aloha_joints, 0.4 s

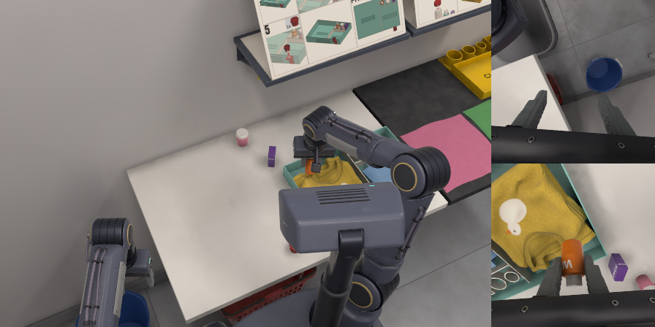R joints -22 11 -18 102 -25 59 38, 451 -256 131, 20 -8 -98, 41 91 1, 29. L joints -72 -29 -51 111 -40 96 0, 293 318 172, 0 0 -100, 43 90 0, 70. Torso joints 405. Base. Camera -293 269 1274, 57 -24 -79, -42 -91 -2
[-1.258, -0.505, -0.892, 1.946, -0.704, 1.680, -0.006, 0.64, -0.387, 0.184, -0.319, 1.789, -0.441, 1.038, 0.663, 0.26, 0.405, 0.000, 0.000, 0.000]

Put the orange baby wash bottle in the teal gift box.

[-1.258, -0.505, -0.892, 1.946, -0.704, 1.680, -0.006, 0.64, -0.269, 0.090, -0.357, 1.851, -0.437, 0.852, 0.327, 0.00, 0.405, 0.000, 0.000, 0.000]
